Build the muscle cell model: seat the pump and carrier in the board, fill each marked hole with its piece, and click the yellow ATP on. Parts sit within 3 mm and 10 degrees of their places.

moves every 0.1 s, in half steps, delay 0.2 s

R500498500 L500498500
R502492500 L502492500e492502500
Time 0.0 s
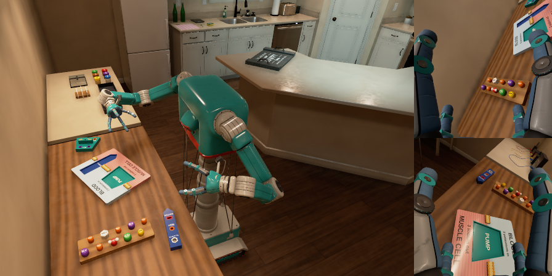C533 R391689562559532426420534451126t500427623i572500623m500572623r428500623e403697653 L486676444405514529530503595126t500573623i573500623m500427623r427500623e574713470

R502478501e504490493 L502478501e482496500
R502462501e506478490 L502464501e478484501
R500452500e504466491 L500452502e479472497
R500446500e502462491 L502446500e480468493
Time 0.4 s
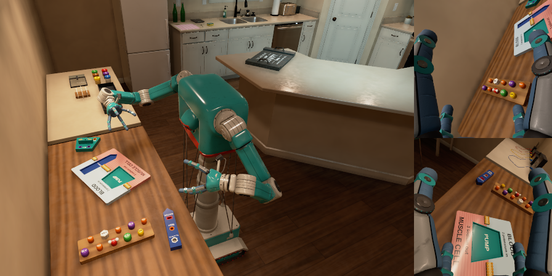C533 R391684562559532426420534451126t500427623i572500623m500572623r428500623e404694651 L487671444405514529530503595126t500573623i573500623m500427623r427500623e571711470

R500452500e502464493 L502452500e484468496
R502458501e503466495 L500460500e488470501
R502464501e505470495 L500464502e486472503
R500474500e507476496 L502474501e488478509
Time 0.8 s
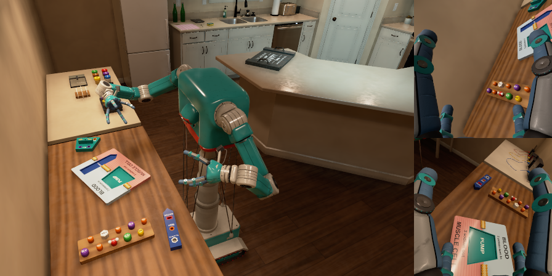C533 R391674562559532426420534451126t500427623i572500623m500572623r428500623e404686650 L486661444405514529530502595126t500573623i573500623m500427623r427500623e567704469

R500490500e505490497 Le491492506
hold
hold
hold
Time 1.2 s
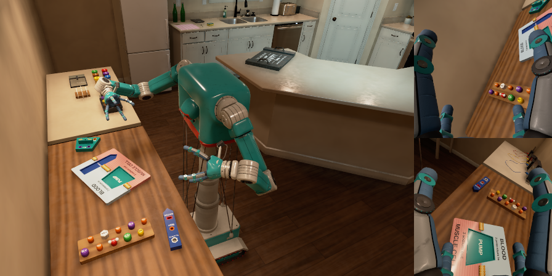C533 R391671562559532426420534451126t500427623i572500623m500572623r428500623e405683649 L487658444405514529530502595126t500573623i573500623m500427623r427500623e565701470

hold
B500500501
B499500507
B497500517
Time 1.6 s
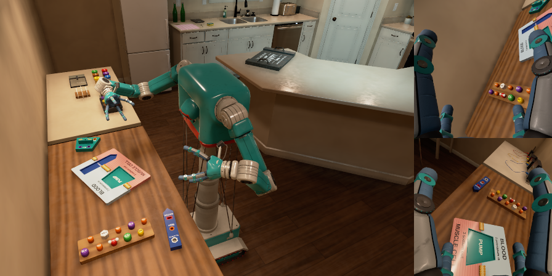C533 R391671562559532426420534451126t500427623i572500623m500572623r428500623e405683649 L487658444405514529530502595126t500573623i573500623m500427623r427500623e565701470

B496500528
R506496500 B495501536
B493502544
L500498498 B492503554
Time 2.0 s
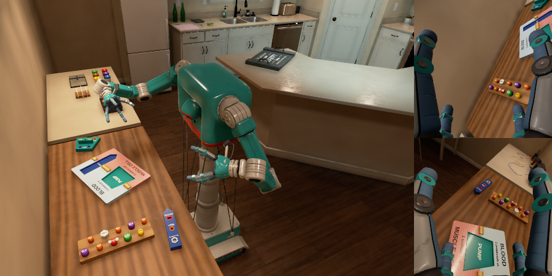C533 R394671555564532430423534446126t500427623i572500623m500572623r428500623e402683643 L497658444404514523523503597126t500573623i573500623m500427623r427500623e573701476

B491503563
R502496500 L504498501 B490505570
B489506578
R501498498 B489507585
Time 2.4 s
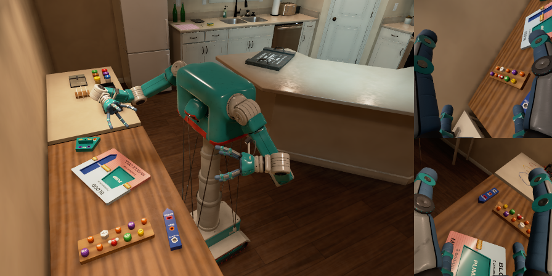C533 R402671541574532441433534434126t500427623i572500623m500572623r428500623e396683629 L521658447401514507508503600126t500573623i573500623m500427623r427500623e592701490

B489509591
B489511594
B488512597
B489514599
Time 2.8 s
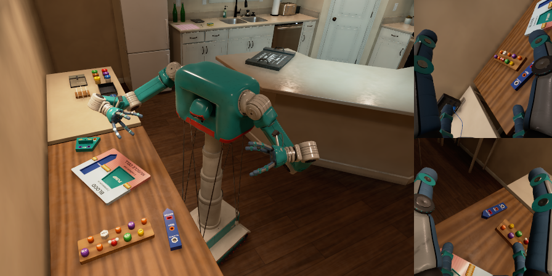C533 R416671523585532458448534422126t500427623i572500623m500572623r428500623e391683608 L552658457402514486486502599126t500573623i573500623m500427623r427500623e612701514

L502496501 B490515601
L502498500500498500500 B492517600
B493518596
B493519587
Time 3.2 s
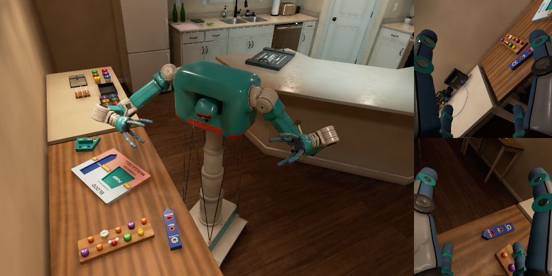C533 R434671507592532478467534412126t500427623i572500623m500572623r428500623e391683584 L583658474408514464464503593126t500573623i573500623m500427623r427500623e627701544

B494521575
B495523570
L501498498 B495524559
L499498496 B496525545
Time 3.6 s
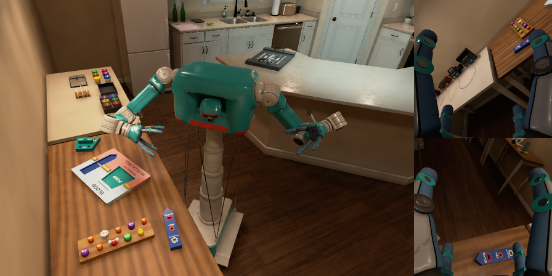C533 R450671497595532495484534407126t500427623i572500623m500572623r428500623e393683568 L602658491416514448447503585126t500573623i573500623m500427623r427500623e633702564

R497498503 B497526539
B498527525
L499498496500502500500 B499528512
B499528513
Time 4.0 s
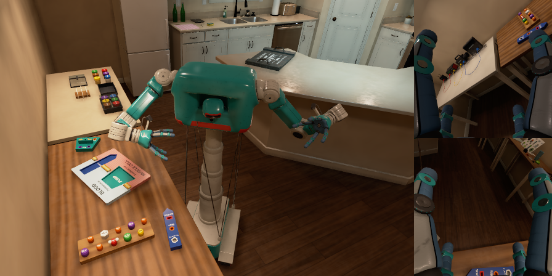C533 R461671492595532505494534406126t500427623i572500623m500572623r428500623e397683554 L613658502422514439438503579126t500573623i573500623m500427623r427500623e636701581

B499529524
B499529541
B500531544
B500532537
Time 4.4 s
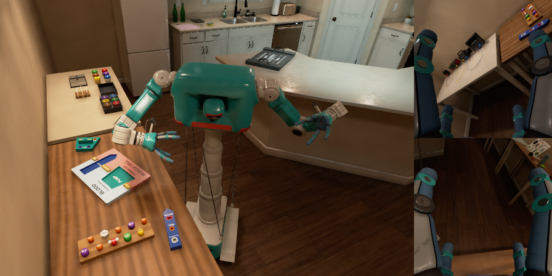C533 R470671487594532514503534406126t500427623i572500623m500572623r428500623e401683542 L620658512428514432432503573126t500573623i573500623m500427623r427500623e636701592

B500532520
hold
R497496505
hold
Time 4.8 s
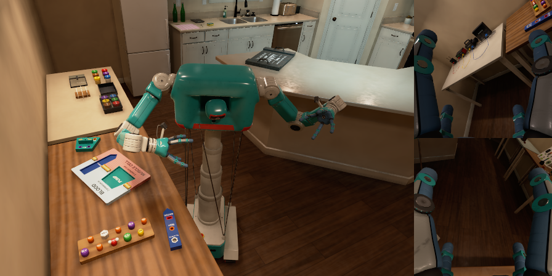C533 R478671482592532522510534406126t500427623i572500623m500572623r428500623e405683532 L626658519433514427426503568126t500573623i573500623m500427623r427500623e635701601

L500498502
hold
hold
hold
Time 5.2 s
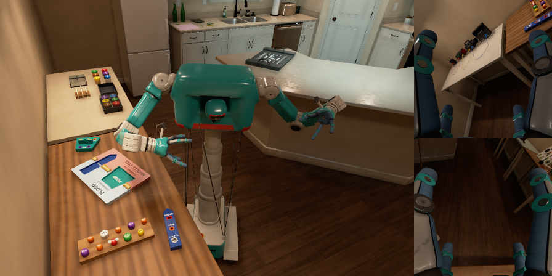C533 R478671483592532521510534406126t500427623i572500623m500572623r428500623e405683533 L625658518433514427427503568126t500573623i573500623m500427623r427500623e635701600

hold
Rt500503500i505500498m500497500r503500500 B500500500
Rt500504501i516500491m500495501r507500502
Rt500505500i517500490m500494501r521500505
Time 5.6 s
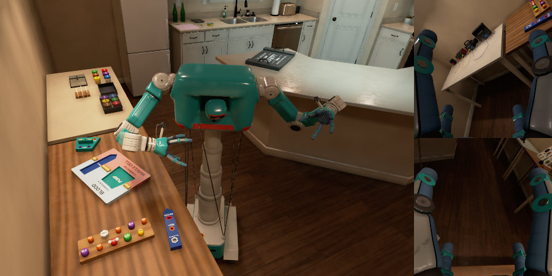C533 R477671483592532520509534406126t500428623i573500623m500572623r428500623e404683533 L625658517433514428427503568126t500573623i573500623m500427623r427500623e635701599

R502496501t500506501i516500490m500493501r521500505 L502498508
R505494505t500506500i511500492m500494500r521500503 L503496512
Rt500507500m500494500r521500501
R500500500t500507500m500494500r521500499
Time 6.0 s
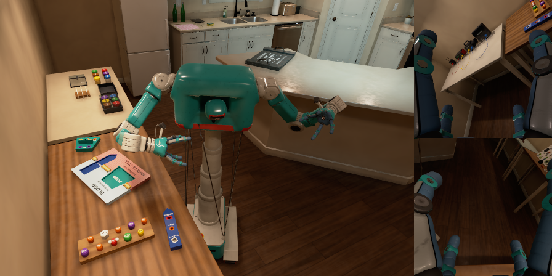C533 R478671483592532521509534406116t500435624i591500613m500564624r448500628e405683533 L625658518433514427427503568126t500573623i573500623m500427623r427500623e635701600

Rt500507500m500493500r521500498 L500498498
Rt500508499m500493499r521500496
R497496505t500508499m500493499r520500495 L500498502
R495496503t500506499m500495499r519500493 L498498499
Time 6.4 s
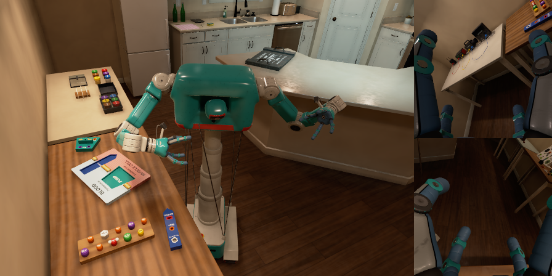C533 R478671482592532521510534406099t500444624i594500610m500556624r472500627e405683533 L625658518433514427427503568126t500573623i573500623m500427623r427500623e635701600

Rr519500492
Rt500501500r518500491
Rt500499500r517500489
R501496504r516500488
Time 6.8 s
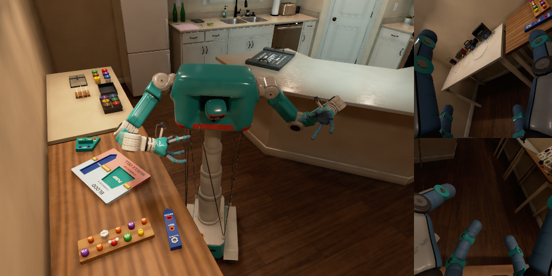C533 R478671483592532521510534406088t500450623i594500610m500552623r494500619e405683533 L625658518433514427427503568126t500573623i573500623m500427623r427500623e635701600

Rr515500487
R500496502r513500486
Rr510500487
Rr507500489
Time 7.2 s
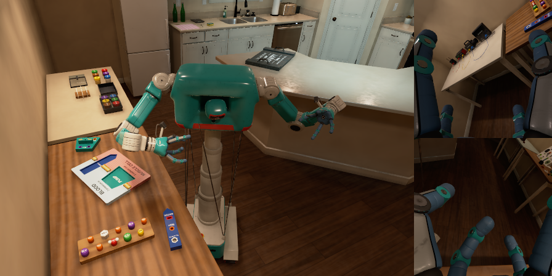C533 R478671483592532521510534406089t500449623i594500610m500552623r511500605e405683533 L625658518433514427427503568126t500573623i573500623m500427623r427500623e635701600

Rr504500491
R486502512500504502500r502500492
R460512530501510506500r501500493
R438522548502514510500r500500493
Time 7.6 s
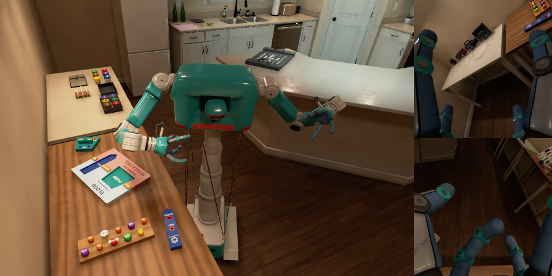C533 R478671483592532521509534406090t500449623i594500610m500552623r518500594e405683533 L625658518433514427427503568126t500573623i573500623m500427623r427500623e635701600

R426526558503516512500r500500493
R420526561503518512500r500500494
R418528561503520512500r499500494
R418528561503520512500r499500495
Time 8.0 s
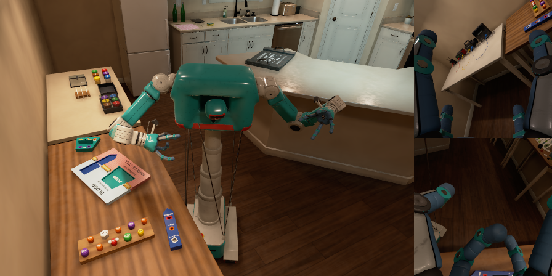C533 R461677495591540509494536407090t500449623i594500610m500552623r518500584e389687551 L625658518433514427427503568126t500573623i573500623m500427623r427500623e635701600

R417528564505520511500
R419528563505518511500
R418530561503518514500
R418530561503520514500
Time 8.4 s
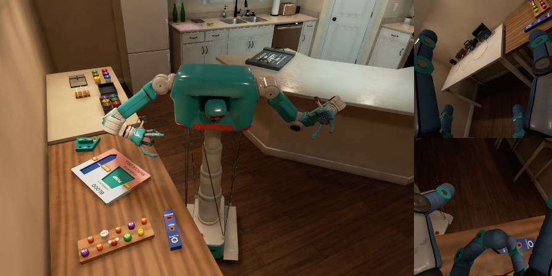C533 R443684509588548496476537410090t500449623i594500610m500552623r517500579e377685575 L625658518433514427427503568126t500573623i573500623m500427623r427500623e635701600

R416530562503520514500e486488609
R416530562503518514500
R418530561505518511500
R418530561505520511500
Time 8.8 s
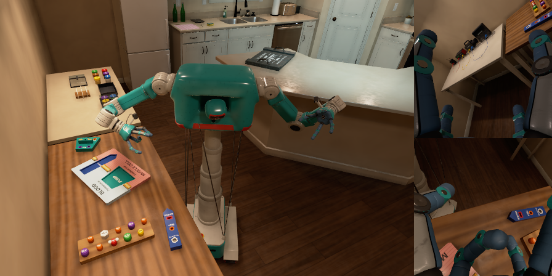C533 R426690521582556486461536415090t500449623i594500610m500552623r517500579e373683593 L625658518433514427427503568126t500573623i573500623m500427623r427500623e635701600

R418530561503520514500
R418528561503520514500
R418530561505520513500
R418530560503520514500
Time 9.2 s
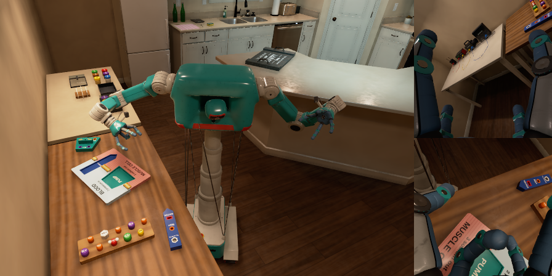C533 R406698536572565474443533425090t500449623i594500610m500552623r517500579e377679620 L625658518433514427427503568126t500573623i573500623m500427623r427500623e635701600

R418530560503518514500
R418530561503518514500
R418530561503520514500
R418530561505520511500
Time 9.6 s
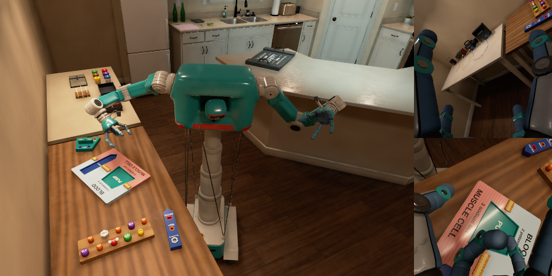C533 R389704548562571467431529434090t500449623i594500610m500552623r517500579e381678631 L625658518433514427427503568126t500573623i573500623m500427623r427500623e635701600

R418530560505520513500
R418530560503520514500
R420528559503520514500
R418528560503520514500
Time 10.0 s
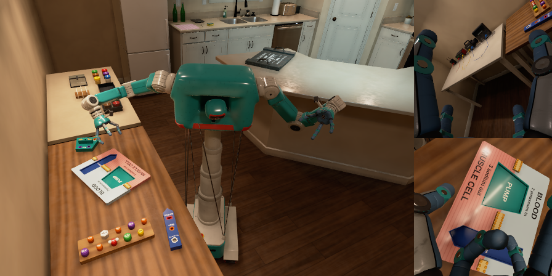C533 R371711562549578461419524446090t500449623i594500610m500552623r517500579e386676640 L625658518433514427427503568126t500573623i573500623m500427623r427500623e635701600

R418530560503520514500
R418532561503520514500
R418530560503520514500
R418530560505520513500
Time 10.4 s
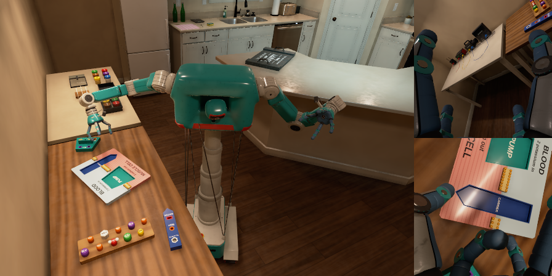C533 R352718575535583456410517460090t500449623i594500610m500552623r517500579e389675644 L625658518433514427427503568126t500573623i573500623m500427623r427500623e635701600

R418528560505520513500
R419528557503520514500
R421528557503520514500
R427526553503518512500
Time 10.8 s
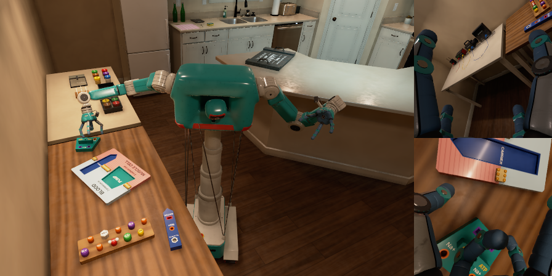C533 R332726591518587455403508476090t500449623i594500610m500552623r517500579e388674643 L625658518433514427427503568126t500573623i573500623m500427623r427500623e635701600

R433524547503516512500
R453516534502512508500
R481506515503506503500
hold
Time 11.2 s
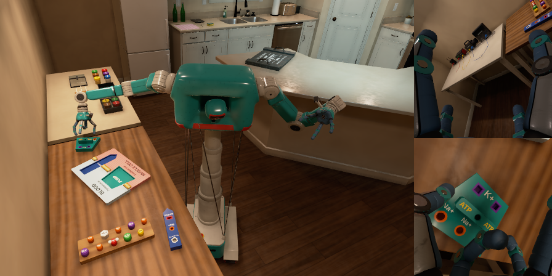C533 R318732601506589454401501488090t500449623i594500610m500552623r517500579e385674639 L625658518433514427427503568126t500573623i573500623m500427623r427500623e635701600

hold
hold
hold
R500498500
R500498498
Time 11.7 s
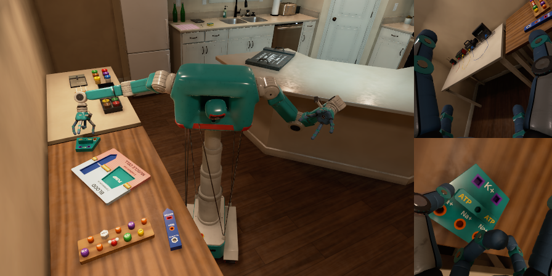C533 R317732601505589455401500489090t500449623i594500610m500552623r517500579e385674639 L625658518433514427427503568126t500573623i573500623m500427623r427500623e635701600

hold
hold
hold
R500514498
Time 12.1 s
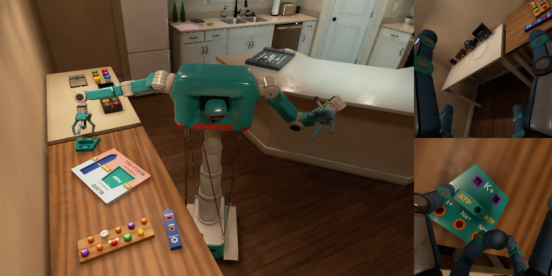C533 R317732601505589455401500489090t500449623i594500610m500552623r517500579e385674639 L625658518433514427427503568126t500573623i573500623m500427623r427500623e635701600

R498528499
R498540499
R500544498
R501538498
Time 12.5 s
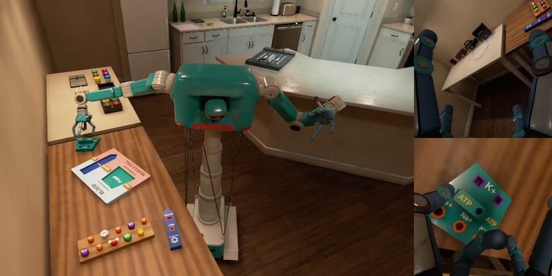C533 R317735601505589455401500489090t500449623i594500610m500552623r517500579e384676637 L625658518433514427427503568126t500573623i573500623m500427623r427500623e635701600

R500526500
R500512500
hold
hold
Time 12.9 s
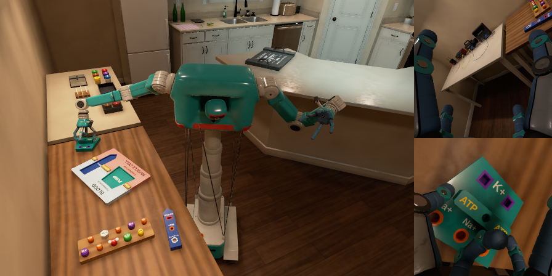C533 R317744601506589455401500489090t500449623i594500610m500552623r517500579e384680633 L625658518433514427427503568126t500573623i573500623m500427623r427500623e635701600

R500498500
Rt500507500m500493500
hold
R500498500
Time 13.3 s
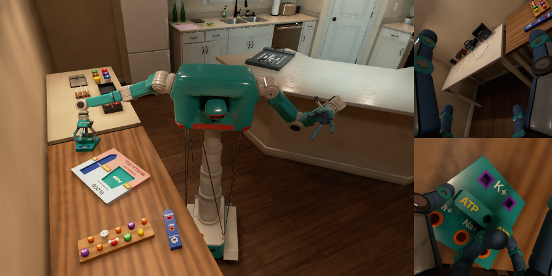C533 R317744601505589455401500489089t500449623i594500610m500552623r517500579e384680633 L625658518433514427427503568126t500573623i573500623m500427623r427500623e635701600

Rt500504500m500496500
Rt500506500m500493500
Rt500508500m500491500
Rt500509499m500488499
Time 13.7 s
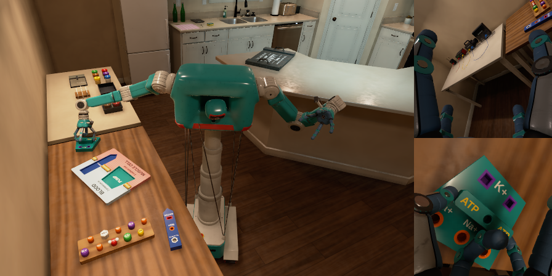C533 R317744601505589455401500489081t500453623i594500610m500548623r517500579e384680633 L625658518433514427427503568126t500573623i573500623m500427623r427500623e635701600

Rt500510499m500486499
Rt500511499m500483498
Rm500482498
hold
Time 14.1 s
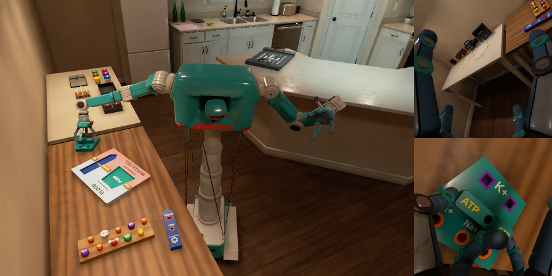C533 R317744601505589455401500489079t500455623i594500610m500548623r517500579e384680633 L625658518433514427427503568126t500573623i573500623m500427623r427500623e635701600

hold
R500476500
R503452497
R516438482500506500500
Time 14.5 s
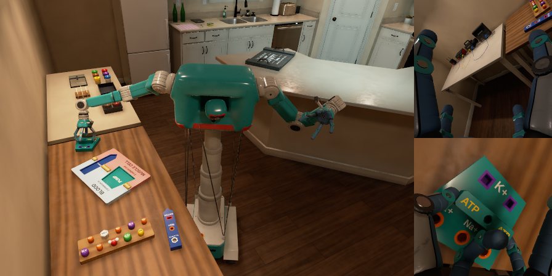C533 R317744601505589455401500489079t500455623i594500610m500547623r517500579e384680633 L625658518433514427427503568126t500573623i573500623m500427623r427500623e635701600

R534438465500512500500
R553460448500518500500
R566484432500522500500
R572496424498522499500
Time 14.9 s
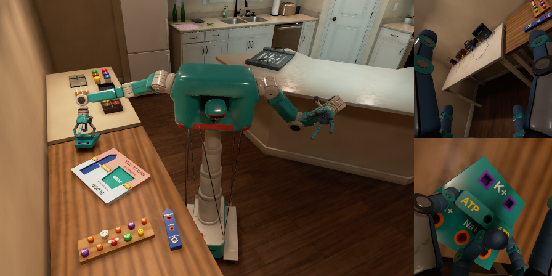C533 R322732595502590456400500495079t500455623i594500610m500547623r517500579e390677643 L625658518433514427427503568126t500573623i573500623m500427623r427500623e635701600

R571496423498524499500
R572496424500524498500
R572496426500524500500
R572496424498524500500
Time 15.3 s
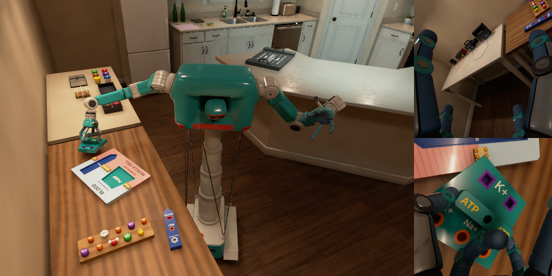C533 R337732579494590456401500513079t500454623i594500610m500547623r517500579e397681647 L625658518433514427427503568126t500573623i573500623m500427623r427500623e635701600

R572496424498524499500
R572496424500522498500
R570496425500524498500
R570496427500524498500
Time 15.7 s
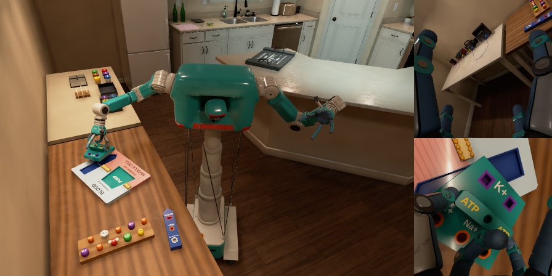C533 R350732564487589457404500529079t500454623i594500610m500547623r517500579e400686646 L625658518433514427427503568126t500573623i573500623m500427623r427500623e635701600

R570496427500524500500
R570498425500524500500
R570496425500524498500
R569496427500524498500
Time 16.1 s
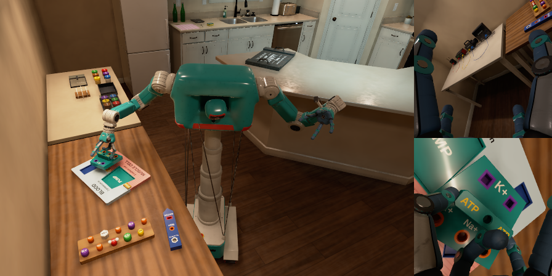C533 R366732548479589460411500545079t500454623i594500610m500547623r517500579e400696636 L625658518433514427427503568126t500573623i573500623m500427623r427500623e635701600

R566496432500522500500
R554496443500518500500
R541496459498514500500
R523498478
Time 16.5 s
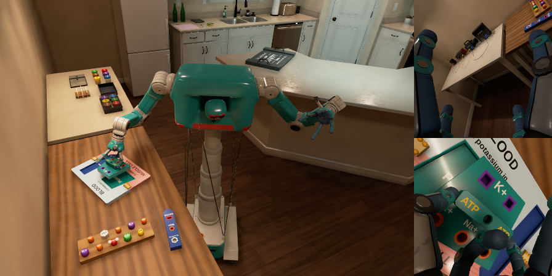C533 R382732530472589465422500562079t500454623i594500610m500547623r517500579e403709614 L625658518433514427427503568126t500573623i573500623m500427623r427500623e635701600

R507496494
hold
hold
R498508499502500500500
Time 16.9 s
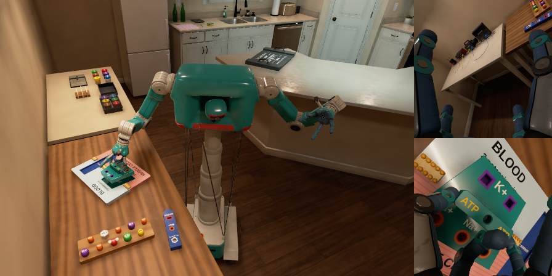C533 R386732525470589465425500566079t500454623i594500610m500547623r517500579e405711611 L625658518433514427427503568126t500573623i573500623m500427623r427500623e635701600

R497518497502502501500
R497520497
R498518499
R498516500e500498506
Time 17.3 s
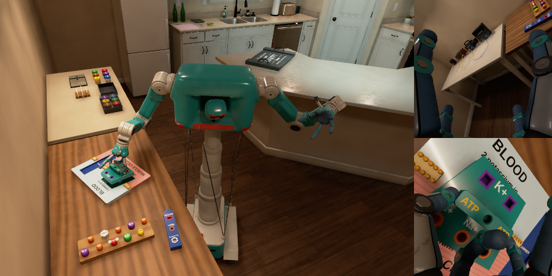C533 R386735525469589467425499566079t500454623i594500610m500547623r517500579e406712610 L625658518433514427427503568126t500573623i573500623m500427623r427500623e635701600

R500512502
R500508502
R500508502
R500506500
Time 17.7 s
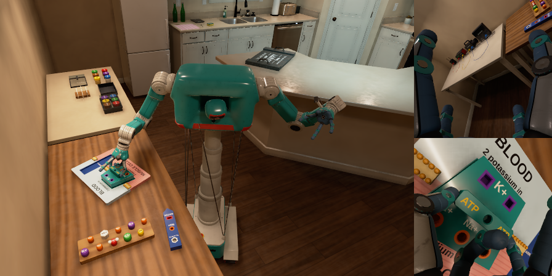C533 R385739525469589467425499566079t500454623i594500610m500547623r517500579e406712612 L625658518433514427427503568126t500573623i573500623m500427623r427500623e635701600

R500504500
R500502500
R500502500
R500502500
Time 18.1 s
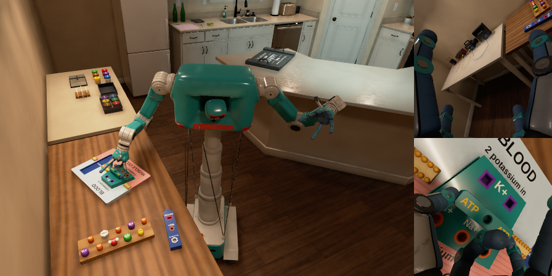C533 R385741525469589467425499566079t500454623i594500610m500547623r517500579e407712612 L625658518433514427427503568126t500573623i573500623m500427623r427500623e635701600

hold
hold
hold
Rt500492500m500504500
